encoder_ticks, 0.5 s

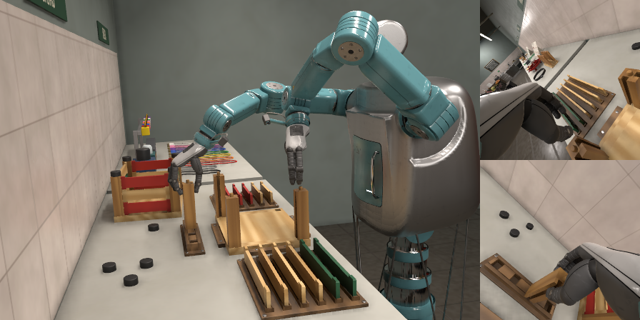R joints 108 2 -111 53 79 -57 59, 681 -24 996, 0 0 -100, 100 1 0, 29, tips 15 22 125, 22 66 126, 4 66 125. L joints 143 14 -127 117 109 -91 160, 411 167 1048, 2 3 -100, -22 -98 -3, 26, tips 15 -26 125, 21 -67 126, 4 -67 126. Torso joints 290. Base. Camera 735 1334 1338, -15 -97 -19, -98 17 -5
3276,2069,781,2651,2945,1401,2722,29,15,22,125,22,66,126,4,66,125,3673,2203,603,3382,3291,1018,3870,26,15,-26,125,21,-67,126,4,-67,126,290,0,0,2048

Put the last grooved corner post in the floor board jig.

3329,2130,819,2730,2987,1389,2628,11,16,35,123,21,56,124,4,63,124,3532,2566,582,3482,2744,1116,3391,18,15,-30,123,21,-61,125,4,-63,124,288,0,0,2048
